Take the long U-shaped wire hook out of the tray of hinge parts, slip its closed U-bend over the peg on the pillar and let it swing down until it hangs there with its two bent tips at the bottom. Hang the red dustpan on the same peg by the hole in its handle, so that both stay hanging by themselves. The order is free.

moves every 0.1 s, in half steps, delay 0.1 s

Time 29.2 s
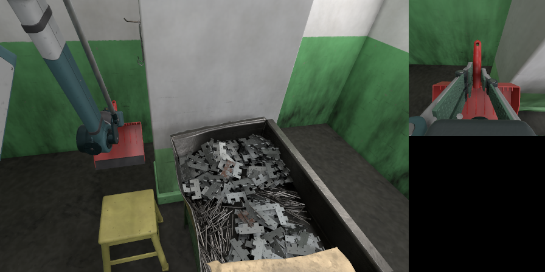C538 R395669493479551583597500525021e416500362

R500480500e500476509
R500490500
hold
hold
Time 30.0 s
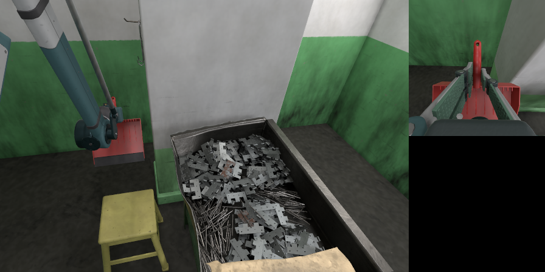C538 R395664493479552583597500525021e416495363

R507422508479508498500
R508408511478514496500
R507402513479520496500
R508406515482524496500
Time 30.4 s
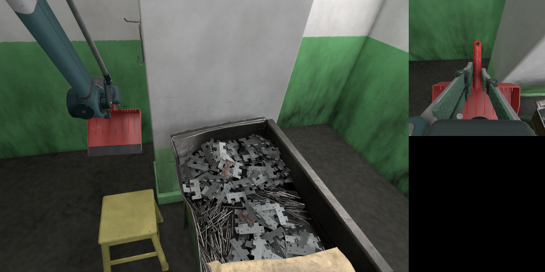C538 R397646495486567573599502517021e416480348

R508412515483526494500
R508416515485528490500
R505422516487528489500
R505426516490530488500
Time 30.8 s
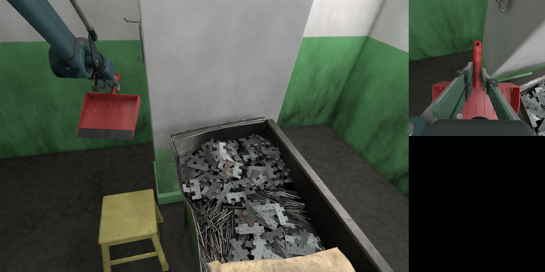C538 R399627498503579562600498497021e413469335

R508428515493532487500
R505430516495532487500
R505430516498534486500
R505432516501534485500
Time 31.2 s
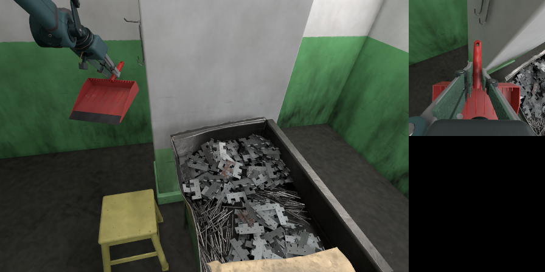C538 R401610501524582552596489474021e409466330

R505436518504532484500
R505436521505532485500
R505436521506532483500
R507438521508532484500
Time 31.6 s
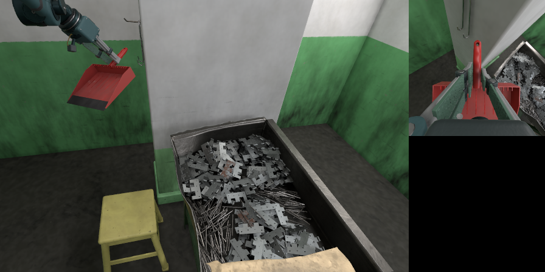C538 R402595505544578545585480450021e404467331

R505436522511530483500
R505434525512530481500
R507434530513528482500
R508432533515526483500
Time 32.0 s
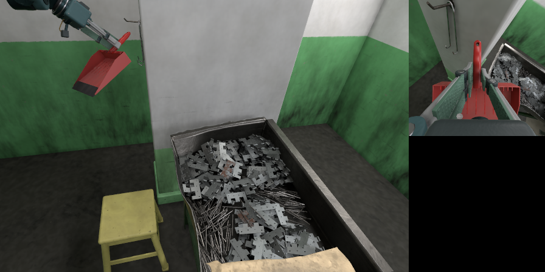C538 R404580510563569537568476430021e399472336

R508432538513520487500
R506438541510514489500
R507454535
R504470524
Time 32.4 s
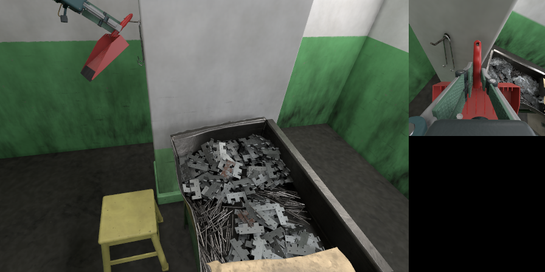C538 R406566518573561532554477419021e395479343

R503486513
R500498504501498498500
hold
hold
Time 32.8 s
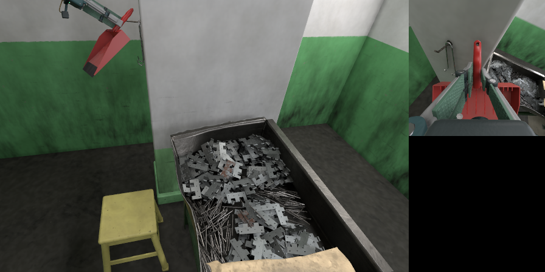C538 R407563520574559533555477420021e395480345

hold
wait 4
R486516511
R472536524
R463550533
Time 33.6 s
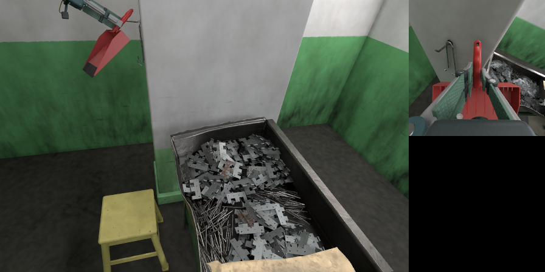C538 R406564521573559533555477420021e395481346

R460556536
R456560539
R455560540
R457558537
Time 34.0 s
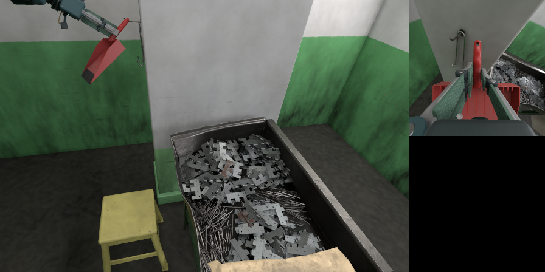C538 R397577529574559532554476419021e389493356

R461554534
R471542528
R479526519
R489510508
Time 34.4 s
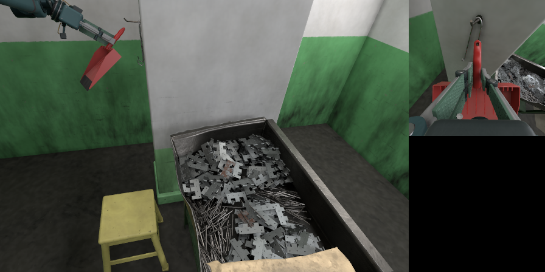C538 R389588537574559532554476419021e384506364

hold
hold
hold
hold
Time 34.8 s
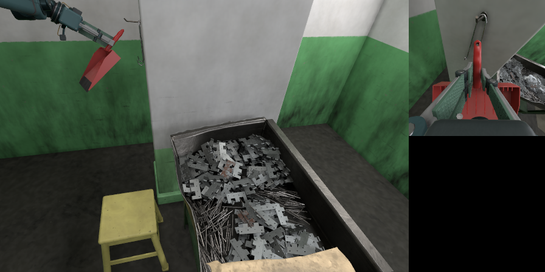C538 R388590538574559533555477420021e383507365

hold
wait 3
R492480498497500501500
R483460498497498501500
R481448502498498499500
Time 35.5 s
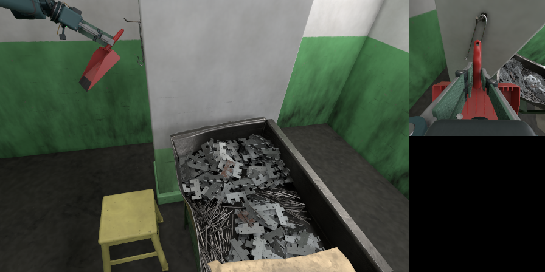C538 R387588538574559533555476420021e383507365

R487448507499496497500
R498456513
R509464518
R516476521
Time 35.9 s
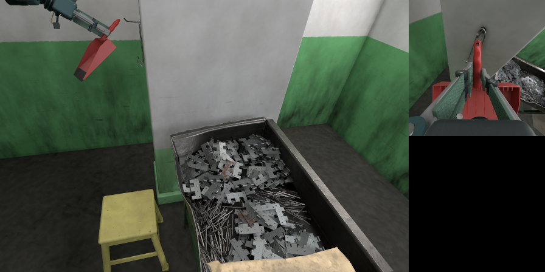C538 R384577539573560533556475421021e382507364

R518482518
R518492513
R515502510
R511506505
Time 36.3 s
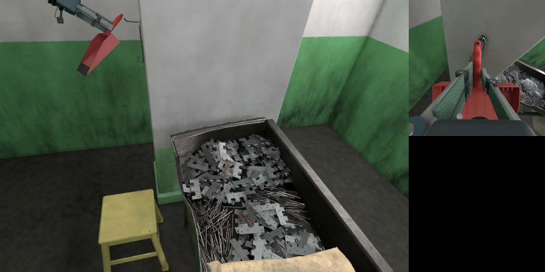C538 R388574543573559533556475421021e384509366

R508508502
R506508501
R506508501
R506508501
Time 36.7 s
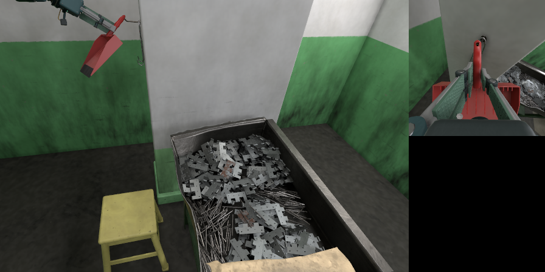C538 R390576544573559534556475421021e385509367

R506506501
R504506500
R504506500
R504506500
